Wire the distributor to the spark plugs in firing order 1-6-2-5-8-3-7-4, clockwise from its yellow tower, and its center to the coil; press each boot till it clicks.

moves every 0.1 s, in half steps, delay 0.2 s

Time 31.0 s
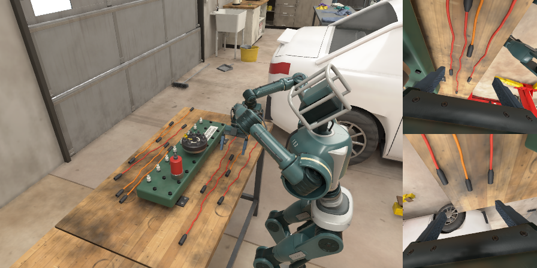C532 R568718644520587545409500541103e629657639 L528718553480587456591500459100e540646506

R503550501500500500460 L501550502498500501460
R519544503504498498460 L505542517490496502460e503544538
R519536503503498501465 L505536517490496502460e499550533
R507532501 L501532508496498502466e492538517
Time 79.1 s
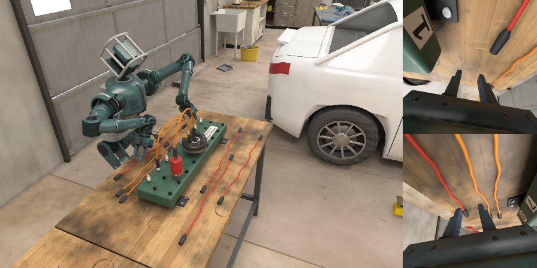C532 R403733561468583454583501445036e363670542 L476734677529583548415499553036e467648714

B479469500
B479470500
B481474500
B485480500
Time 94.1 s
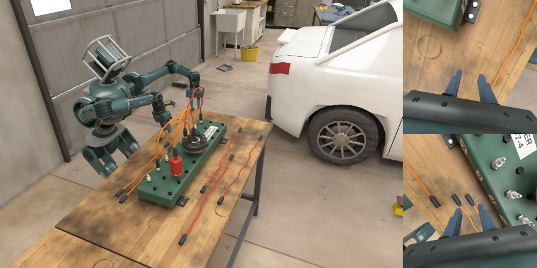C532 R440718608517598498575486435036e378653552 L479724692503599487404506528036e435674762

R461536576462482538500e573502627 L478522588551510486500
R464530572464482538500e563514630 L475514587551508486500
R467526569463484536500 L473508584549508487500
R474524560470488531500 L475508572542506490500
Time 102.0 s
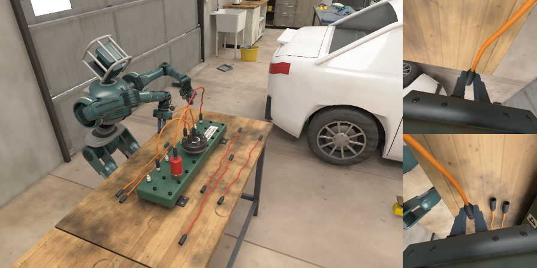C532 R427733633485593467592500460017e402656589 L470732729515593533409500542017e421682774

R503474433515518478500 L497478429476480495500
R505462406519524470500 L496470401469472494500
R506454388524530465500e401468364 L495464384462466493500
R505450382525532463500e383478368 L496462377459462492500
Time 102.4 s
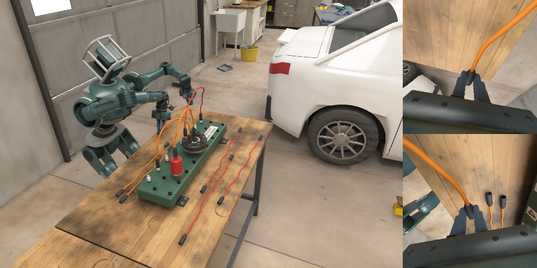C532 R427730626492596473588495453017e398653578 L470729721514596525406505535017e424680772

R508450383525532463500e372496377 L494460372457462491500
R511450386524532461500e370514393 L492460366457462491500
R518450396523532462500e380524415 L486462364458464488500
R523450409523530462500e394528437 L483464366458466488500
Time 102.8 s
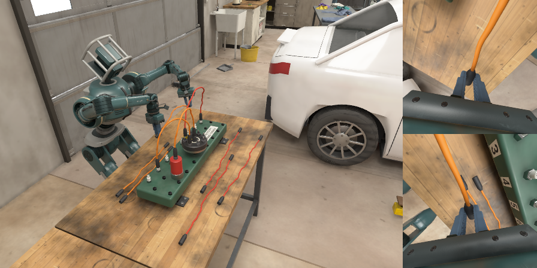C532 R428720602514599491573483434017e374649551 L469722696517598501402517506017e432674765

R530452424522528464500 L476468366457470486500
R535454436520526465500 L475470367459472485500e537468434
R541456449518526466500 L474472365460474485500e539466420
R545458458518524466500 L476472366462474484500e540466406
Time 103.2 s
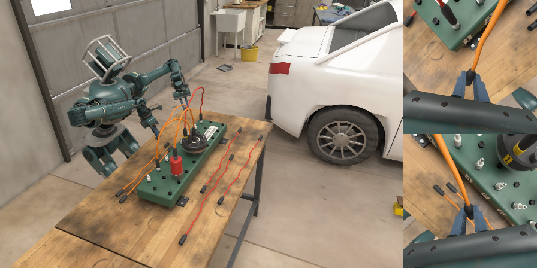C532 R432710583540592501551479417017e352654536 L465714667528593476406523477017e440669755

R550458465518524466500 L475474367462474484500e538470392
R555458471517524469500 L476474366462472484500
R562456477518526470500 L481474366463472486500
R566456482518524470500 L486476369463472486500
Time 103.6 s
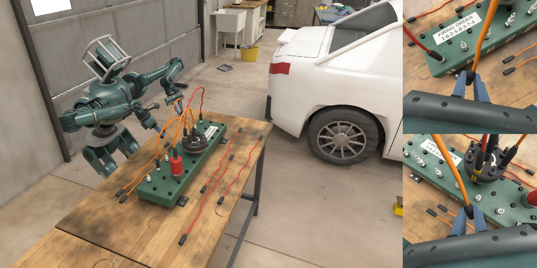C532 R441701574561579504530481407017e344659533 L460708639544580460415523453017e448662736

R566458482516524471500 L489478374466472487500e503492363
R564460481515522474500 L494480381467474488500e493498370
R561460480514520477500 L516480392468474492500e490510393
R560464478513518479500 L540484406472476497500e489518415
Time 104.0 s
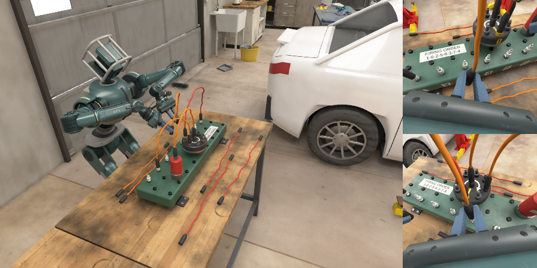C532 R455692569577564500510489401017e347659533 L456703612560564451428516432017e452659707

R552480479511516484500 L547498427478480499500
R538500483508512488500 L541510449483486501500
R520518491506506493500 L526524474491492500500
R507526497e504508498 L513528490
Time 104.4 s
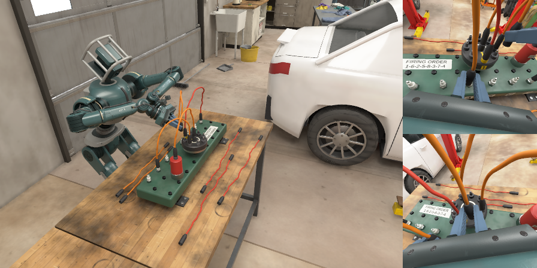C532 R467685565585553495495498400017e353659535 L461700591570552451441503419017e450662688

R500518500 L504522500
R500508500 L503508503500500500500
R500502500
L500500500
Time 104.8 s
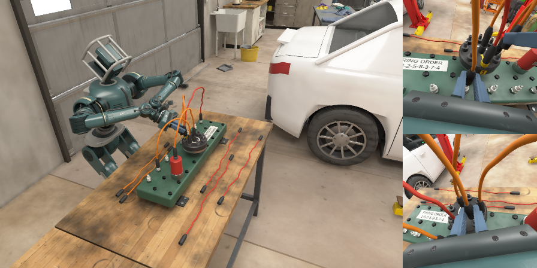C532 R470689563586550494493501400017e355661535 L464705588572550451444500417017e450666684

hold
hold
R498506501 L499506498
R497512499 L498514496
R497518499 L498518496
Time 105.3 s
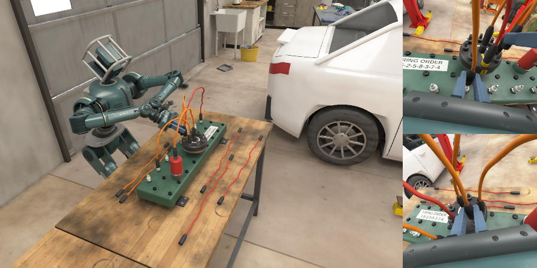C532 R470690563586550494493500400017e355661535 L465705588572550451444500417017e450666685

R500518500 L499518498
R500518500 L498518501
R500518500 L498518501e500506496
R500522500 L500522500e500506496
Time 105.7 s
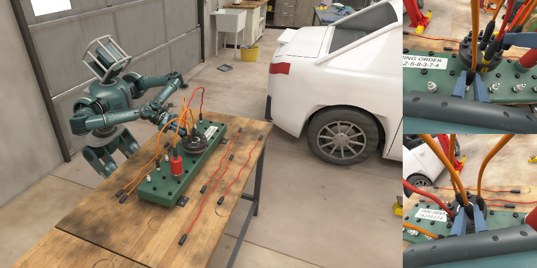C532 R469693563586550494493500400017e355663534 L464708587572550451444500417017e450668684

R498528501 L500526500e500508496
R498540501 L500536500
R500558500 L500550500
R498564501 L500554500
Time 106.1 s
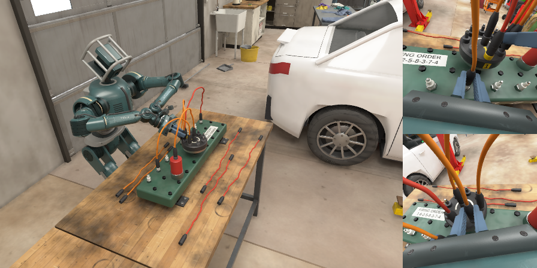C532 R470696563587549494493500400017e355665534 L464712587572549451444500417017e450670683

R500574500 L502560499
R500568500 L502554499
hold
hold
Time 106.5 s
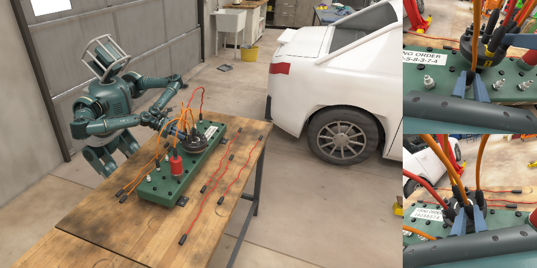C532 R469699563589544493492499400017e355668532 L464714587574545450444500417017e451673682

R500544500e507490506 L500534500
R500522500e503478507 L500516500
R500510500e503476507 L500508500
R498504501502500510510 L500504500505500507510
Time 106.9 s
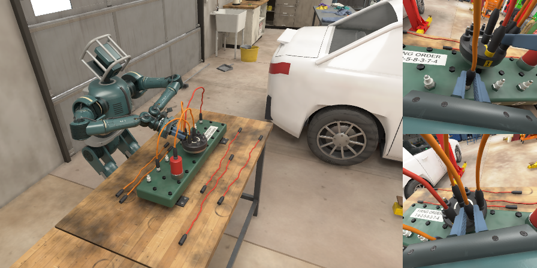C532 R469699563590544493492499400017e355668533 L464714587574545450444500417017e451673682

R498502501 L498502501
hold
hold
R497500499 L499498503
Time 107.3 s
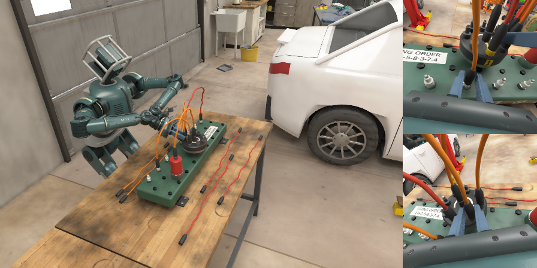C532 R469699563587549494493500400026e355666533 L464715587572549451444500417027e451672683

R483494501 L489492509
R466486502498500501500 L473484518503500501500e499480507
R443480499495498504500 L456480528505504502500e498474510
R430484494493494510500 L447482534512508503500e497470514
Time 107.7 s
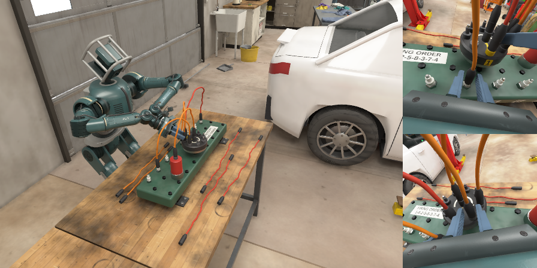C532 R468699563586550494493500400027e354665533 L463714588572550451444500417027e451671683

R434502485489488520500 L456498528522514506500
R445520474484482529500 L468512516533520510500
R446534462478478536500 L477524512541524513500
R440540458476476539500 L477524512545528513500
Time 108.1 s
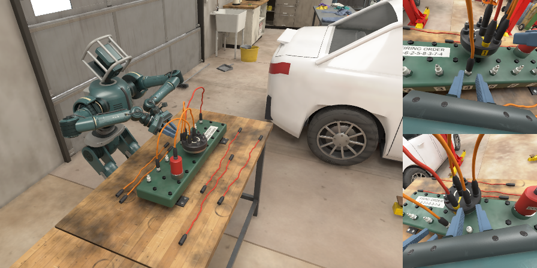C532 R455696562583556495497495400027e343664531 L453711594568555452439506421027e450666686

R433540457475474542500 L476524515548530514500
R431538456474472544500 L477522517548532514500
R431538456474472544500e485496500 L479522518548532514500
R432538455474472544509e489494500 L481522517548532514509
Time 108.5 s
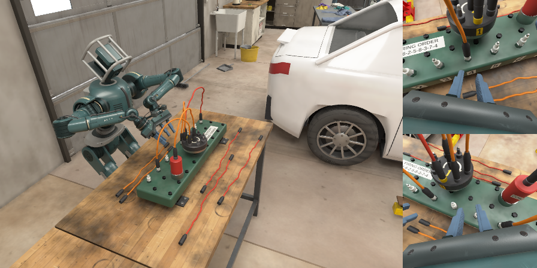C532 R443703554565576497517481403027e337664530 L449716597554575461424522438027e450663686

R432540454473472542500e494496501 L481520517548532514500
R433540451473472542500e496498500 L479520518548532514500
R432540449473474542500e498498501 L480520520547532512500
R432540449475474542500 L480520520547532512500
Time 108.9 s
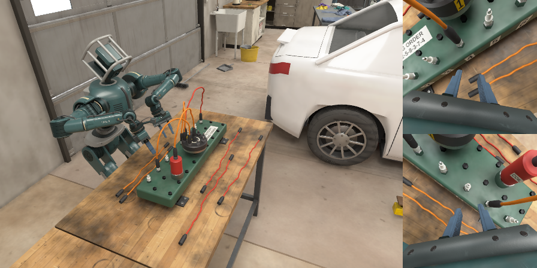C532 R428711545540591492543473414036e334664530 L444720600538590479411530467036e448662683

R432540449475474542500 L479518518547532512500
R434540448475472542500 L478518519546532515500
R434538448473472542500e500516496 L477518517546532515500
R436536447473474542500 L479516516547532512500
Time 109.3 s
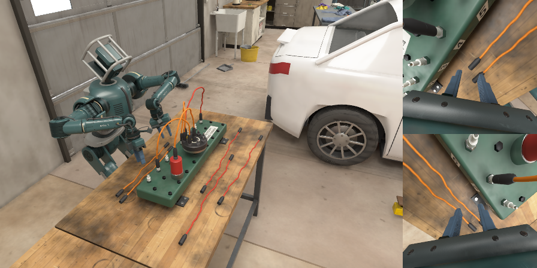C532 R414719534514597479567475430036e333664530 L440724604527596504404527499036e445664675

R440528452475476542500 L481512512546530510500
R447520460476478539500 L484510509546526510500
R459516470480482533500 L487510506541522508500e459514446
R468518477483486527500 L491514504533518505500e460506454
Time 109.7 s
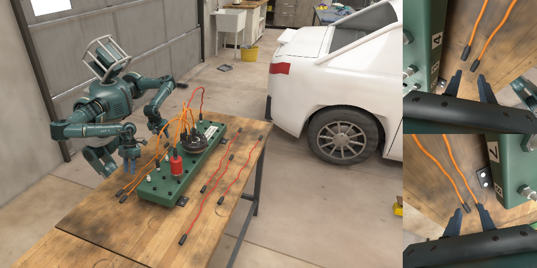C532 R400727524490592462584487448036e333667529 L436727608522593530405514528036e439667664

R480524485490492517500 L495520502520510502500e471504469
R490526493495496509500 L498526501512504501500e481506482
R497518497 L500520500
R500508500
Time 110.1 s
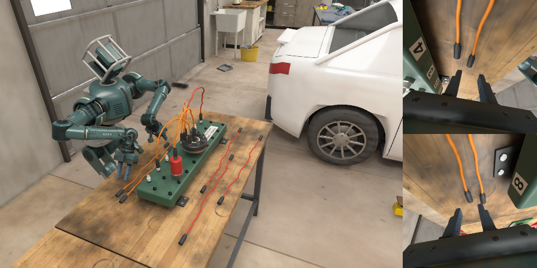C532 R393731519478583450591499458036e335667529 L433730609523584549409501541036e432670655

R501502502500500500500
hold
R499502498 L501502502
R497510493504498498500 L502510505496500502500
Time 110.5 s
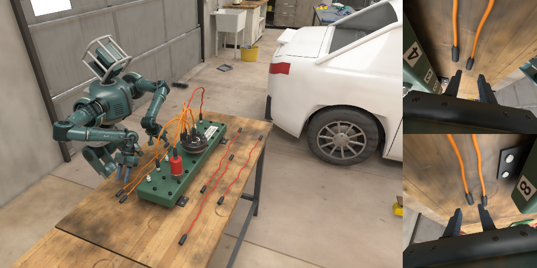C532 R393733518477583449591500459036e336668529 L433733609523583551409500542036e431670654

R494520485507498497500e480526494 L507522512493500503500
R490534476509498496500e473538492 L511538519493498503500
R487546471509498496500e471540493 L512548523493498503500
R490548476e481536495 L511550519
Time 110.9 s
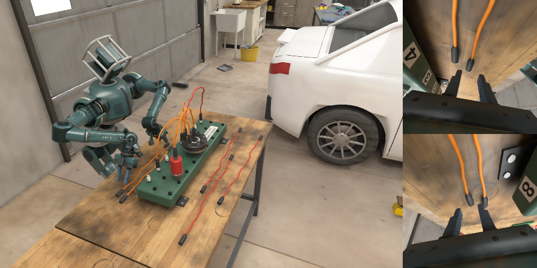C532 R392735517478584451592500460036e334670529 L434735610522585548409500542036e433671656

R493542484 L508542514
R496532491 L504532509
R498522495 L502520505
R499512498 L502510504
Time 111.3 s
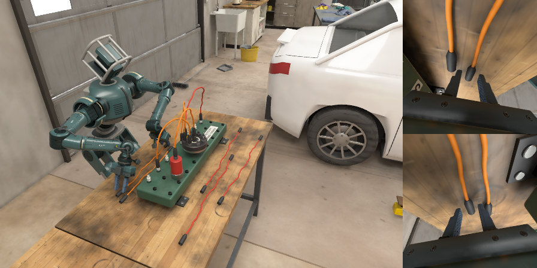C532 R390744512480587454592500460036e330677528 L436745614520587546409500541036e437674659

L500504500
hold
R500502500500500500464 L500504500500500500464
hold
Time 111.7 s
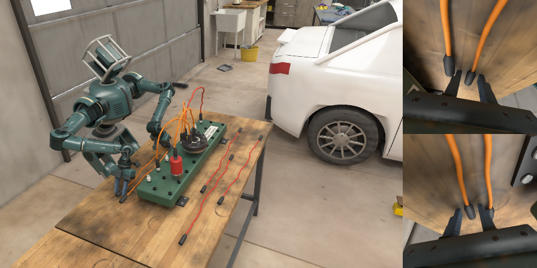C532 R390747511480586454592500460036e330678528 L437747615521587546409500541036e438676660

hold
hold
hold
hold
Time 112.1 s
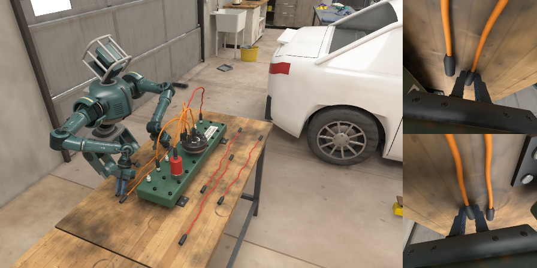C532 R390747511480586454592500460018e330678528 L437747614521587545409501541019e438676660

R502500499502500499500 L498500501
R500486500505500498500 L498486501496500502500
R498466505509500496500 L493468499491500504500
R488440516513500494500 L480442498485500506500
R481428526516500493500 L467430499482500508500
